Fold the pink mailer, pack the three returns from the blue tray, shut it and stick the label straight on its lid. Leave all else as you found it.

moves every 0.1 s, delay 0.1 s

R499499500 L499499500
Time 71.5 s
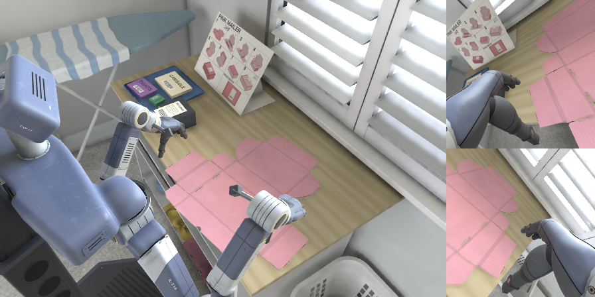C546 R534707381500600500561500579096t515488623i521606624m504606625r487607622l472604602e487712320 L453717465500600500439500421096t515512623i521394624m504394625r487393622l472396602e410720399

B498497495
B491488482
B482478466
L500498494 B474468451
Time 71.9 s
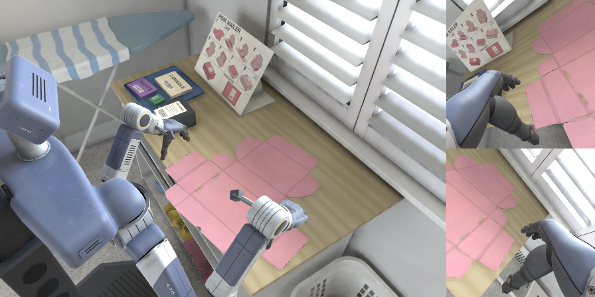C546 R535706368500600499565501576096t515488623i521606624m504606625r487607622l472604602e485712308 L459717457500600499435499424096t515512623i521394624m504394625r487393622l472396602e412720392

B469462441
R499500497 B466459435
B466459435
B469462440
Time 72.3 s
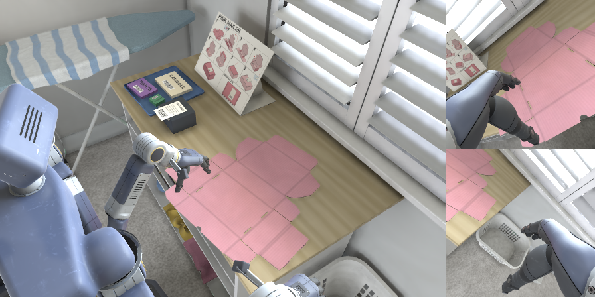C546 R534707315499600501579500562096t515488623i521606624m504606625r487607622l472604602e473712268 L477716417500600500421500438096t515512623i521394624m504394625r487393622l472396602e418720364

B474468450
B481477463
B490487479
hold
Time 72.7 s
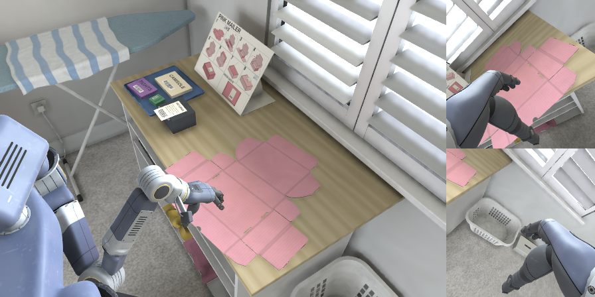C546 R528707283500600501585500552096t515488623i521606624m504606625r487607622l472604602e462712245 L483716392500600500415500448096t515512623i521394624m504394625r487393622l472396602e419720347

hold
hold
hold
hold
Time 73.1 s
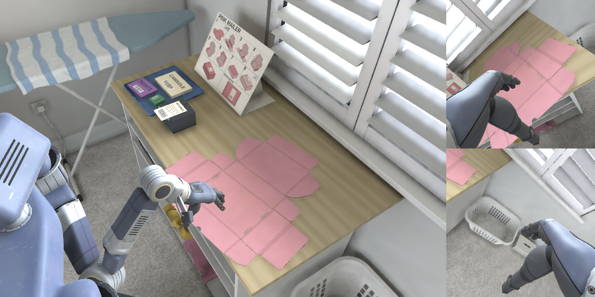C546 R528707286500600500585500552096t515488623i521606624m504606625r487607622l472604602e462712245 L483717394500600499415500448096t515512623i521394624m504394625r487393622l472396602e419720348

hold
hold
hold
hold
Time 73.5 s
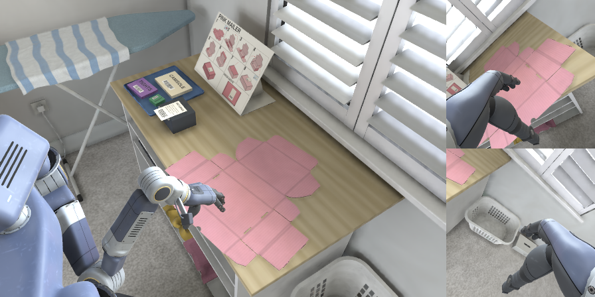C546 R528707285500600500585500552096t515488623i521606624m504606625r487607622l472604602e462712245 L483717393500600500415500448096t515512623i521394624m504394625r487393622l472396602e419720347

hold
R499499500
R501500503500498500500
R505502509500496501500
R510504515500493503500
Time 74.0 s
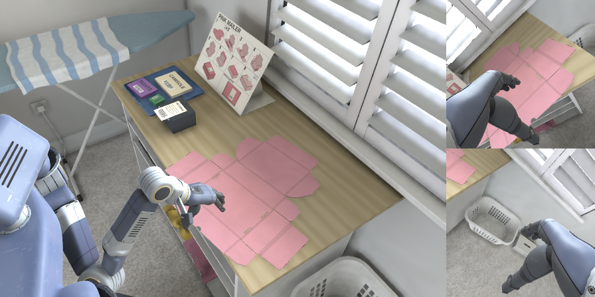C546 R529707286499600500584500554096t515488623i521606624m504606625r487607622l472604602e464712246 L483717393500600500415500448096t515512623i521394624m504394625r487393622l472396602e419720347

R515505521499490504500
R518507527499488504500e524489508
R521510534499486504500e527488511
R522512540499484505500e532487517
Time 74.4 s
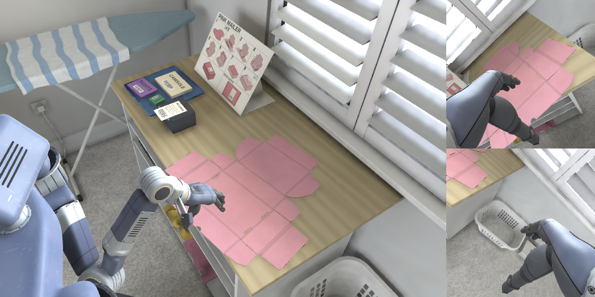C546 R537710296493600499574506567096t515488623i521606624m504606625r487607622l472604602e475707249 L483717393500600500415500448096t515512623i521394624m504394625r487393622l472396602e419720347

R522513545498482505500e535486522
R521514550497482505500e536485527
R520515554497482504500e536483531
R518516556497482503500e534482535
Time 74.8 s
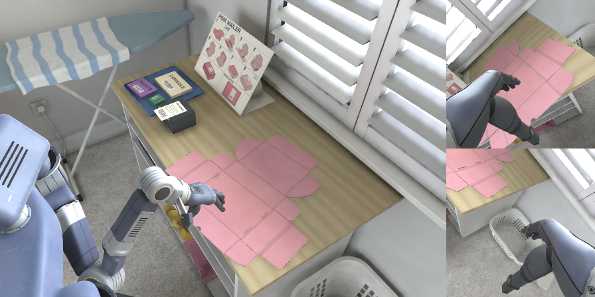C546 R547717316485599492552515584096t515488623i521606624m504606625r487607622l472604602e491700261 L483717393500600500415500448096t515512623i521394624m504394625r487393622l472396602e419720347

R516515556496483502500e532482540
R513514556496484501500e529482544
R510512555496485500500e524482545
R508510553496486499500e518483545
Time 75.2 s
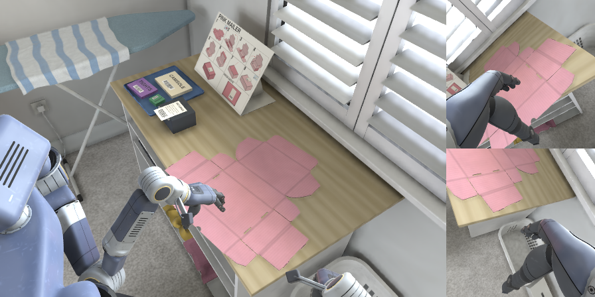C546 R554724341484597482528522593096t515488623i521606624m504606625r487607622l472604602e504692280 L483717393500600500415500448096t515512623i521394624m504394625r487393622l472396602e419720347

R506507549497488498500e514484544
R504505545497489497500e510484542
R503503539497490496500e506487538
R501500534498492496500e503488532
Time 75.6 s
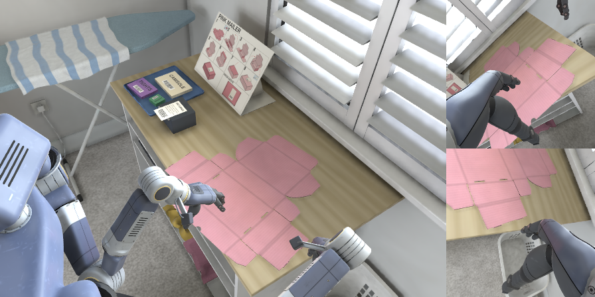C546 R558727362491596473510528596096t515488623i521606624m504606625r487607622l472604602e510684299 L483717393500600500415500448096t515512623i521394624m504394625r487393622l472396602e418720347

R501499528499494496500e501490526
R500498522499495497500e500492523
R499498515500497498500e500496516
R499498508e500497508
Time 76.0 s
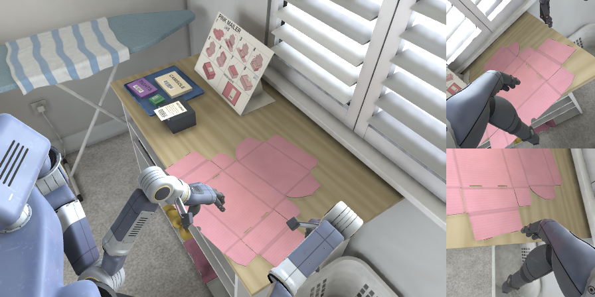C546 R559727373498596471503529596096t515488623i521606624m504606625r487607622l472604602e510681309 L483717393500600500415500448096t515512623i521394624m504394625r487393622l472396602e418720347

R499499502500499499500
hold
hold
hold
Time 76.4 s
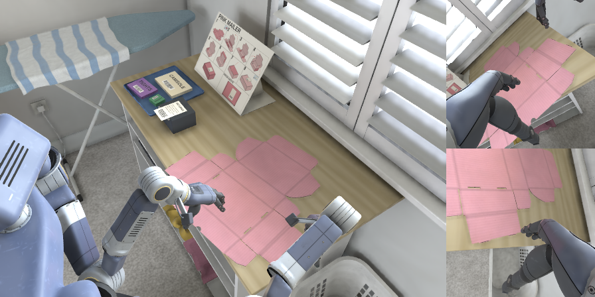C546 R559727374499596471502529596096t515488623i521606624m504606625r487607622l472604602e510680309 L483717393500600500415500448096t515512623i521394624m504394625r487393622l472396602e418720347

hold
R497498500
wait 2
R498499500
Rt507504501i500503499m500501500
Rt537527501i501509496m500509499r500504499
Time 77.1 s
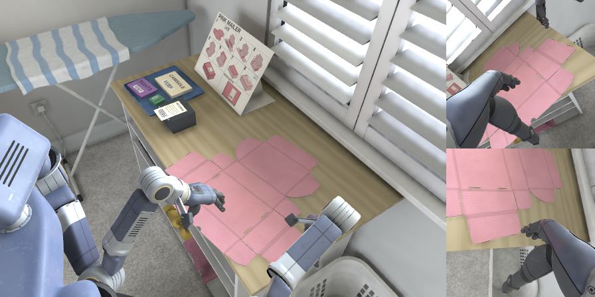C546 R559727374499596471502529596096t515488623i521606624m504606625r487607622l472604602e510680309 L483717393500600500415500448096t515512623i521394624m504394625r487393622l472396602e419720347

Rt557557487i503525486m500522495r499513495l497504497
Rt548581466i505530479m500538483r496528485l494509493
Rt508585454i504527478m500534480r496530480l490516486
Rt485559465i503515485m501520484r497520485l491516485
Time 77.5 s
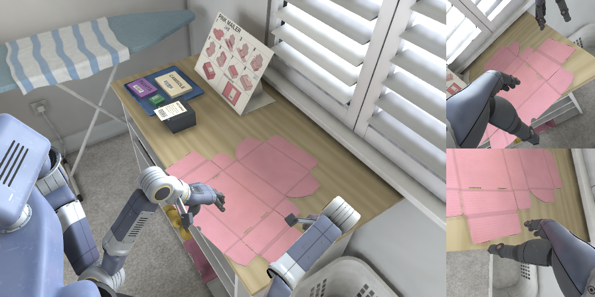C546 R559727374499596471502529596063t579558602i525632609m504639614r485629612l468609599e510680309 L483717393500600500415500448096t515512623i521394624m504394625r487393622l472396602e419720347

Rt480529483m501508492r498510491l494510489
Rt488509496r499504495
Rt493504499l499503496
Rl499503497
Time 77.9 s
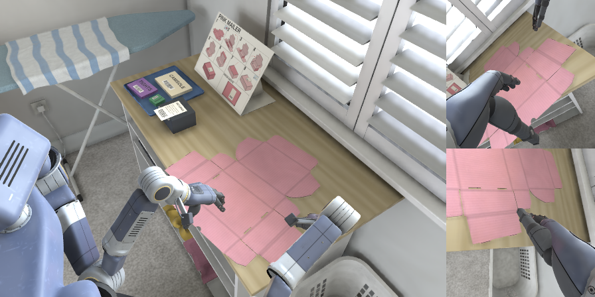C546 R559727374499596471502529596030t559602576i526640601m505653602r482644598l461620589e510680309 L483717393500600500415500448096t515512623i521394624m504394625r487393622l472396602e419720347

L500498501500500499500
Rt499501499l499502497 L503496502500501498500
L506493504500502498500e509500507
Rt501500499l500500499 L508491505500502497500e511500510
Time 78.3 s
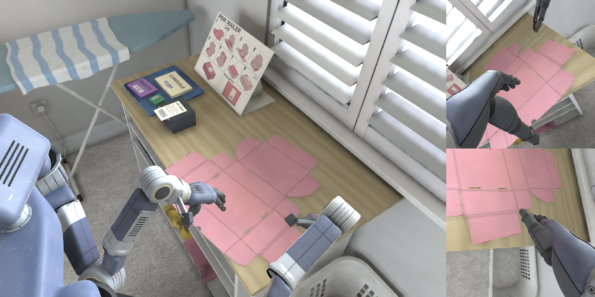C546 R559727374499596471502529596028t556604575i527640601m505653602r482644597l460623585e510680309 L485715393502600500414501449096t515512623i521394624m504394625r487393622l472396602e420720348

L511489507500502496500e512500511
Rt499500500 L513486508501503495500e514499514
L514484510501504494500e516500517
L515482512501504493500e517500520
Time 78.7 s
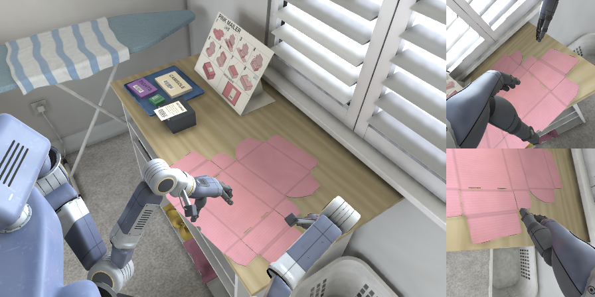C546 R559727374499596471502529596028t556604574i527640601m505653602r482644597l460623585e510680309 L491710396508600500412507453096t515512623i521394624m504394625r487393622l472396602e426719354

L516480513502505493500e518499523
L516479515503506493500e518499526
Ri500503496 L516479517504506493500e518499529
L515478519505506494500e518499533
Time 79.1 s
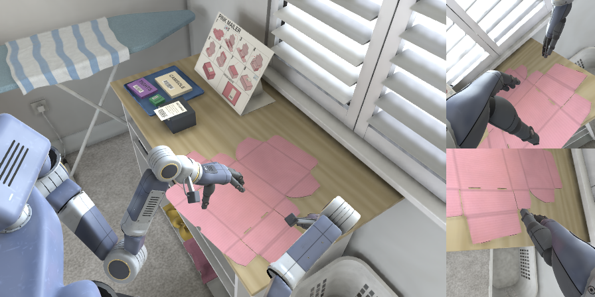C546 R559727374499596471502529596028t555604574i527640601m505653602r482644597l460623585e510680309 L499701403518598503410518460096t515512623i521394624m504394625r487393622l472396602e435719365

L514478521505506494500e517498537
L513480523506507495500e514498540
L511482524507507496500e512498542
L508484526507507497500e509498545
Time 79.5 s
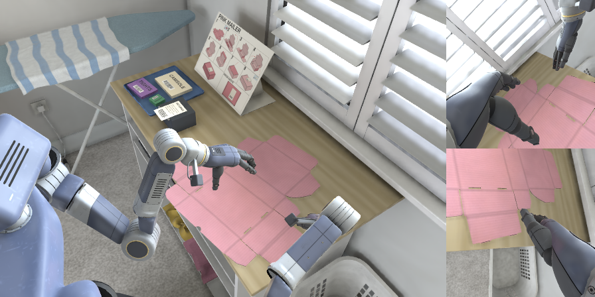C546 R559727374499596471502529596028t555604574i526640601m505653602r482644597l460623585e510680308 L506692412526596510408528472096t515512623i521394624m504394625r487393622l472396602e442718383

L506487527508507499500e505498548
L504491529508507501500e501497549
L501496531508507502500e497497550
L498500532507507503500e492498550
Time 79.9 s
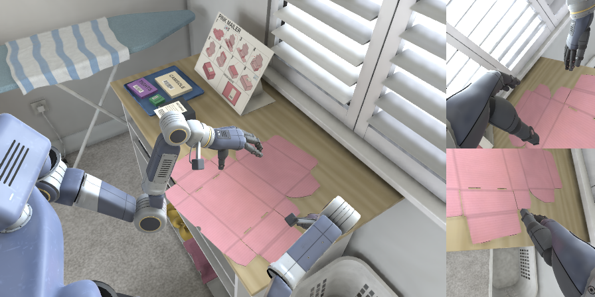C546 R559727374499596471502529596028t555604574i526640601m505653602r482644597l460623585e510680308 L509687425527594519406530486096t515512623i521394624m504394625r487393622l472396602e443716405

L495504533506506505500e488497550
L491508535506505507500e484496549
L487513536505505509500e480496547
L484516537503505509500e476496545
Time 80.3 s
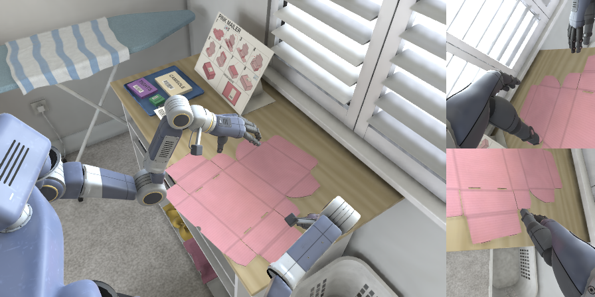C546 R559727374499596471502529596028t555604574i526640601m505653602r482644597l460623585e510680308 L507690441520594527402522497096t515512623i521394624m504394625r487393622l472396602e436715426

L481519537501504510500e472496542
L477522537500503511500e469496539
L473524536499502511500e467496535
L470524535498501511500e466496532
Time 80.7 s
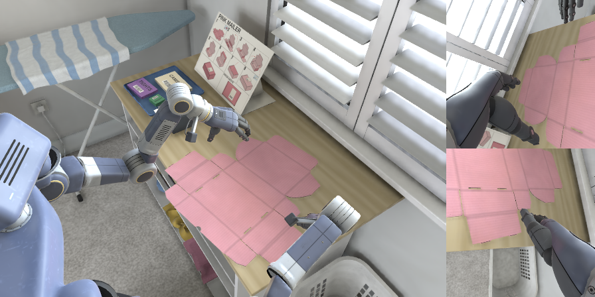C546 R559727374499596471502529596028t555604574i526640601m505653602r482644597l460623585e510680308 L498700457506596528400505503096t515512623i521394624m504394625r487393622l472396602e423713444

L467524533496501510500e465495528
L465524530495500510500e465495524
L465523527494499510500e466495520
L465523525494499509500e467496516
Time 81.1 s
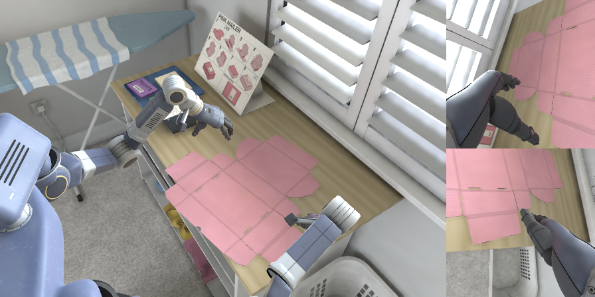C546 R559727375499596471502529596028t555604574i526640601m505653602r482644597l460623585e510681308 L483711472490597522401489504096t515512623i521394624m504394625r487393622l472396602e407711455

L465521522494499508500e468496513
L466519518493498507500e470496511
L468516515493498506500e473496508
L470514512494498505500e476497506
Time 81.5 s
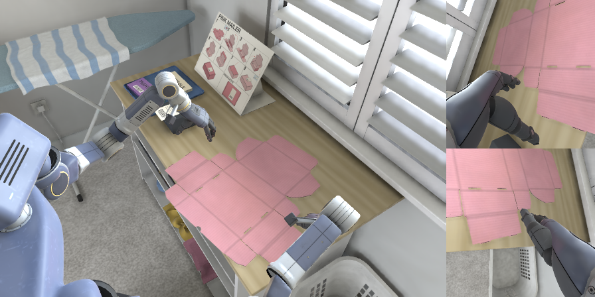C546 R559727375499596471502529596028t555604574i526640601m505653602r482644597l460623585e510680308 L468720481478597512403478504096t515512623i521394624m504394625r487393622l472396602e393709460

L474512510495498504500e479497504
L478510508495498503500e483497503
L482508505496498503500e486498502
L486506503497499502500e490498502
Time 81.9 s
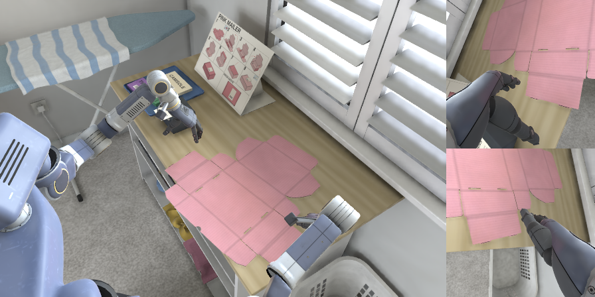C546 R559727375499596471502529596028t555604574i526640601m505653602r482644597l460623585e510680308 L457726485472596503404472503096t515512623i521394624m504394625r487393622l472396602e385709462

L490503502498499501500
L495501501
hold
hold
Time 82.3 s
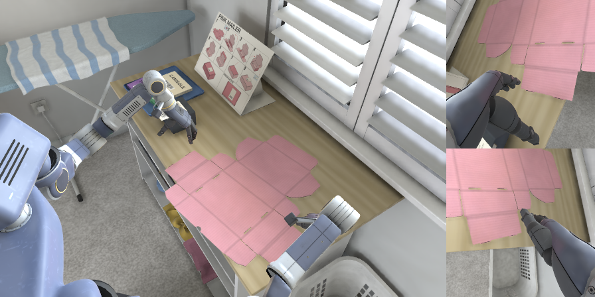C546 R559727375499596471502529596028t555604574i526640601m505653602r482644597l460623585e510680308 L453727486471596501404471502096t515512623i521394624m504394625r487393622l472396602e383709462

hold
hold
L499499499
L499498498
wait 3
Lt511493502i500495498m500498500
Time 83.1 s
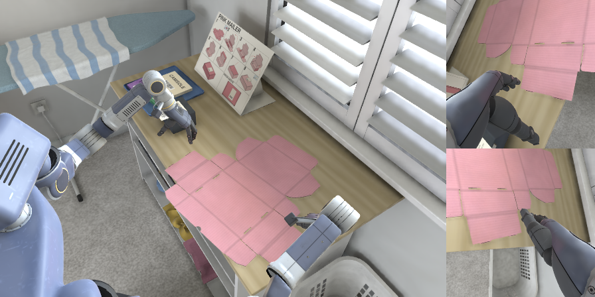C546 R559727375499596471502529596028t555604574i526641601m505653602r482644597l460623585e510680308 L453727486471596501404471502096t515512623i521394624m504394625r487393622l472396602e383709462

Lt543468499i502485493m500490498r499495498l499499499
Lt558437483i504471481m500476494r498486495l496494496
Lt543416463i505472479m500462483r497473485l492487490
Lt499416453i504477478m500467480r496471481l491485487
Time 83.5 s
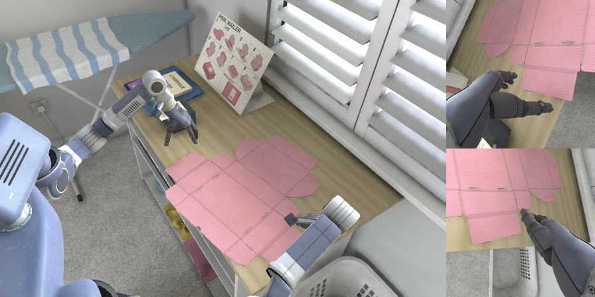C546 R559727375499596471502529596028t555604574i526641601m505653602r482644597l460623585e510680308 L453727486471596501404471502068t578451607i525369610m504367618r485377615l468391599e383709462

Lt482448469i502488488m500485489l493488488
Lm500492492r498490491
Lt490494498i500497496r499496495l497496495
R499501500 L499501499t494496499l498497496
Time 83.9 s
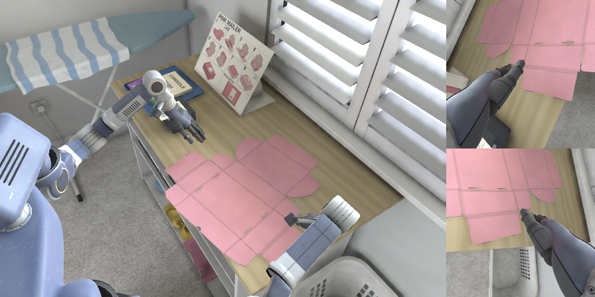C546 R559727375499596471502529596028t555604574i526641601m505653602r482644597l460623585e510680308 L453727486471596501404471502031t560399576i526358599m504347603r482356599l462381590e383709462

R500514503 L498515501i500499499l499497496
R500532506 L498532504i501498497
R500539506 L498538504t499499499
R500536503 L499536502i500499499
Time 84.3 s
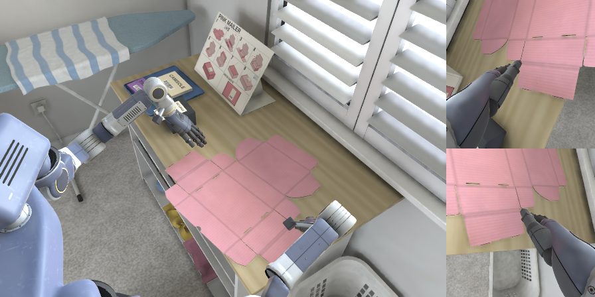C546 R559739377499596471502529596028t555604574i526641601m505653602r482644597l460623585e509686311 L453739487471596500404471502029t556396575i527359600m504347602r482355597l461381590e381714459

R499528500500499499500 L499528500i500498497e496511493
R498521498 L498520498
R493512493 L495511496i500499498
R487506486500501500500m500499501e501506479 L493506492i500498497m501502502
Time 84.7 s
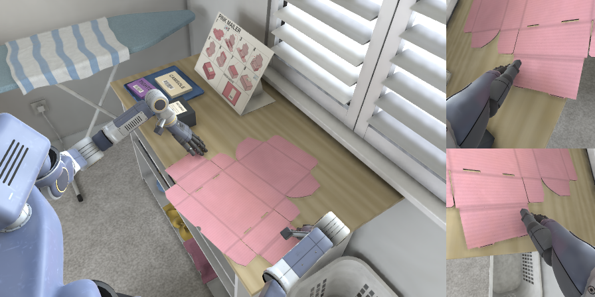C546 R558747376500596472502528596030t555604574i526641600m504655599r482644597l460623585e508692309 L452747487473596501404473502030t556396574i526358599m503344598r482355597l461381590e378719456

R477504479498504501500i501502497e499507465 L492504492i501498497
R465503472498506501500i502502497m501497504e496509454 L490504493499503503500m503504505
R458503469498508501500i502502497 L489503494499506503500i502499497
R455502468497509501500i502502496m501496505 L488502495500509504500i503499498
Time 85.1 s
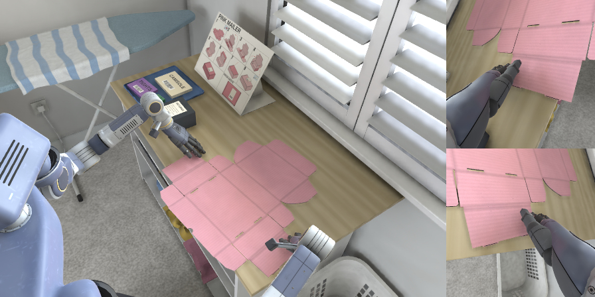C546 R545748366498596473511527596031t555604574i526642599m503657598r482644597l460623585e506696289 L449748485474596502404474505031t556396574i525357598m503343597r482355597l461381590e375721454

R454502469497509501500i502502496m502495506 L489503497500511504500i503499497m503506507
R455503470497508501500i502502496m502494507e483508461 L490503497499511503500i503499497m503507508
R462502474497506502500i502502496m502494508e486504470 L490503496499510503500i502500497
R472502480497503502500i502501495m502493508e489502479 L491503494500508504500m503507508
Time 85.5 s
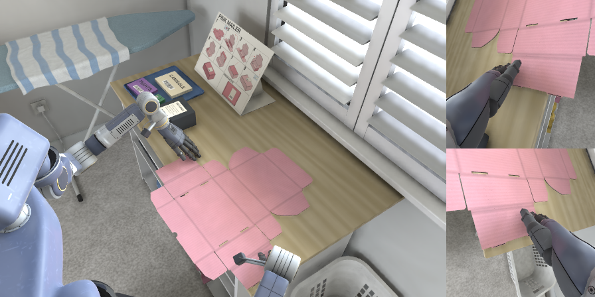C546 R527748355495596474523527594031t555604574i527643598m503656599r482644597l460623585e498700272 L445748484475597506405474519031t556396574i528356596m504344598r482355597l461381589e373721454

R483503487i501502495m502492508 L494502495500505504500i501500497m503507508
Ri500501498m503492508 Li500501500l499497497
Ri499500501m503492508 L498503498i499501502m504508509
Ri499499503m503493508 Li499500502
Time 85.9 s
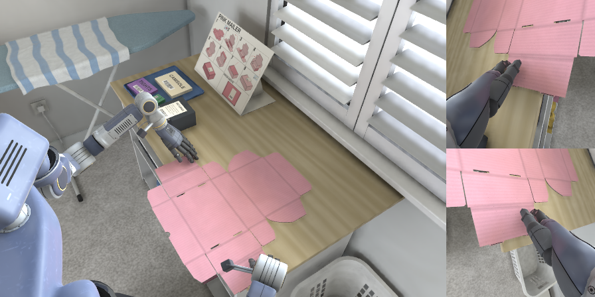C546 R523748352494596474523527593031t555604574i528645595m504655599r482644597l460623585e496701269 L444748483474596507406474522031t556396574i528357595m503344598r482355597l460379588e372721454

R498502497 L498502498i499501503m504509510l500498497
R500493498 L500493493500502503500i499501502
R502480500m503492509 L502480486500503503500i499500500m504509510
R507482501501498501500m502494507 L503479473500503502500i500499499m503508508l499497496
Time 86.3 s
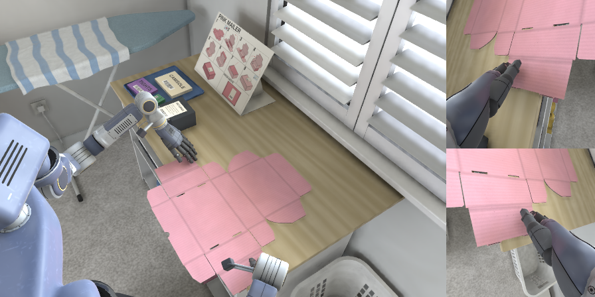C546 R523744352494596472523528593028t555604574i527644597m506649606r482644597l460623585e497699269 L444744481473596507407473524027t556396574i527358598m507351607r482355597l461379588e373721454

R511496501506495500500m499502498 L503488457500503500500m499498499l499497496
R515506501509493500500m498505495 L502497448499503500500m497494495e498513490
R518508503510493500500 L502499447499502500500m497494494e496510491
R521508506509493500500m499503497 L502500447499502500500e495505494
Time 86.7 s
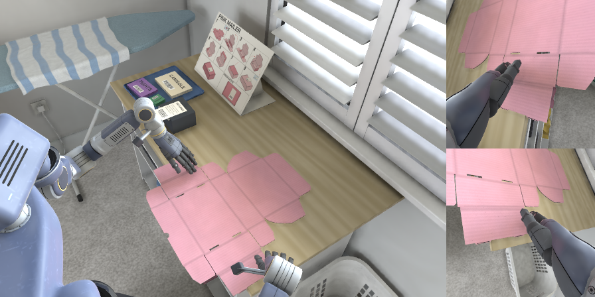C546 R530745354495599484514517598029t555604574i527644597m505652603r482644597l460623585e496702269 L445741460474596508408473528029t556396574i527357597m505347604r482355597l460378586e372725451

R523508509509493499500 L502500447499502499500m500498497l500499498e496503497
R525508511510493499500 L502500448m500498498l499498497e497500500
R525509511510493500500 L502500448499502499500m500497497e503502499
R526508511509494499500 L502500447e510507495
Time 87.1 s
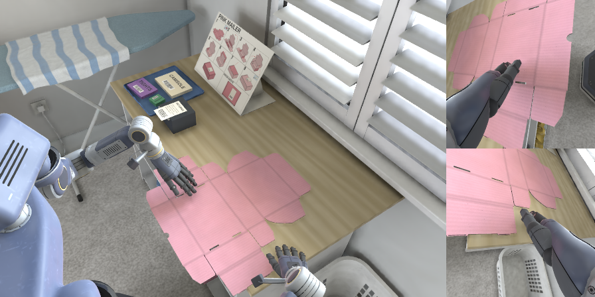C546 R542749359497600498503502600030t555604574i527644597m505654602r482644597l460623585e497707275 L446741436475597508408474531029t556396574i527357597m504347603r482355597l460378587e371726450

R526508512509494499500 L502501447499502499500m500498497e515509494
R525508512510493499500 L502502451499502499500e516508494
R523508512510493499500 L502504456500502499500m500498498
R522508511509493499500 L501509469m500499498
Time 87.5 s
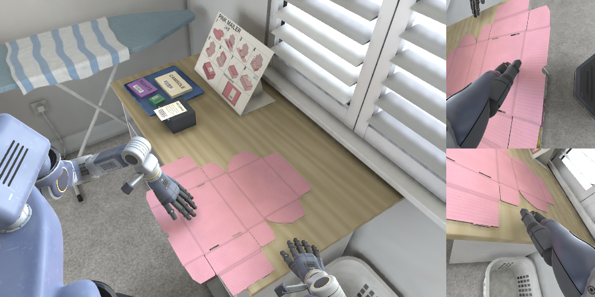C546 R553753365497599512493488599030t555604574i527644597m505654602r482644597l460623585e500708285 L447742414477597509409475533029t556396574i527357597m504347603r482355597l460378587e378729447

R520508510509493499500 L500515486m500498497
R515508513510494499500 L500516497m500500499
R509510517510495500500 L501514501m500501500
R502511521509496501500 L501509502
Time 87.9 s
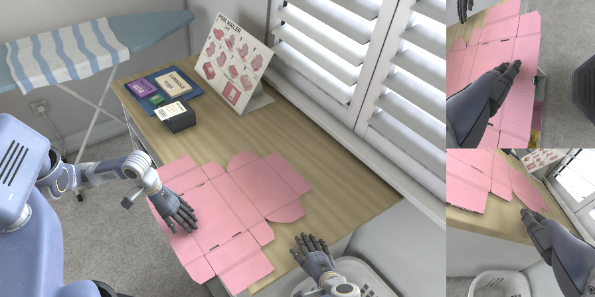C546 R560757371495596527484473595030t555604574i527644597m505654602r482644597l460623585e503707299 L448749411478597509409476534030t556396574i527357597m505346600r482355597l460378587e376733443

R495512526509497501500 Lm499501502
R486509533507499501500 Lm499499500
R477504539504500502500e494510510 Lm498501501
R472500541502500503500e495509509 Lm498501502
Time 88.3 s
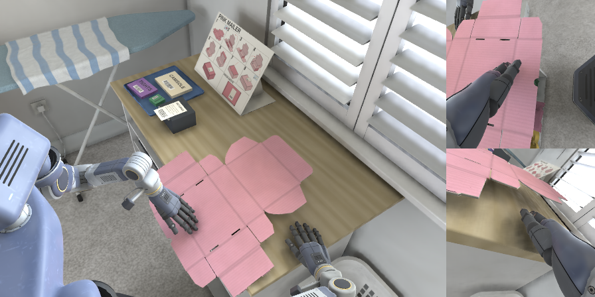C546 R555760386492593537482463591030t555604574i527644597m505654602r482644597l460623585e502710308 L448750411478597509409476534030t556396574i527357597m506346601r482355597l460378587e375733442

R471499541501500504500e495508512
R470497541501500505500e495507514 L500501500500500501500m498502502
R469495540501499506500e496504517 Lm498503503
R477496527500499505500 L499497499497499496500
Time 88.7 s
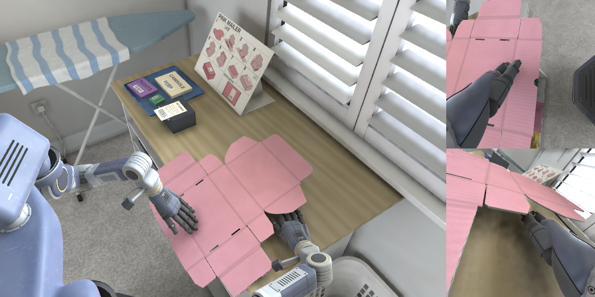C546 R542759405484591538484460590030t555604574i527644597m505654602r482644597l460623585e500713314 L448750411478597508409476534029t556396574i527357597m505347602r482355597l460378586e376733442

R490497510 L499491498493498489500m498501501l500498497
L510491498491498486500m499499499l500499498
Ri499500500 L527497500490498485500m501498498l500498497e496515476
L540503503490499485500
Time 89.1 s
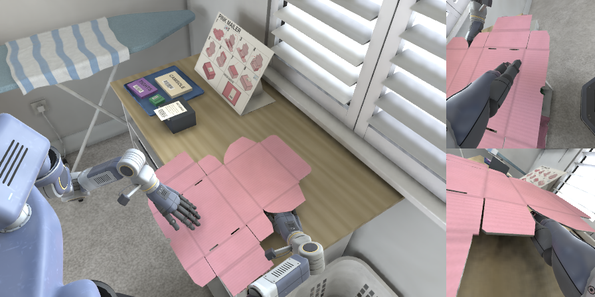C546 R539759408482591537485460590030t555604574i527644597m505654602r482644597l460623585e500713315 L454747410497600495406499533029t556396574i527357597m504347603r482355597l460379587e370739433

L546507504490499485500
L538512503491499486500
L524518500493499487500
Ri500500499 L513522498495499490500
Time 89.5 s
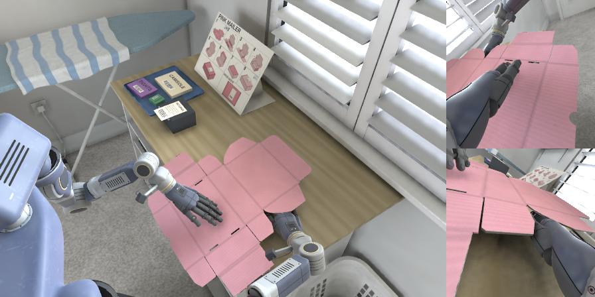C546 R540759408482591537485460590030t555604574i526644597m505654602r482644597l460623585e500713315 L472753411517597481408523531030t556396574i527357597m504346602r482355597l460378587e371744424

L506524498497500494500
L502526499498500496500r500501501
Rt499501500i501500500 L501528499498500497500r500501502l499500499e496506474
R495493500500497499500i501500500 L500522498r500501502l500503503
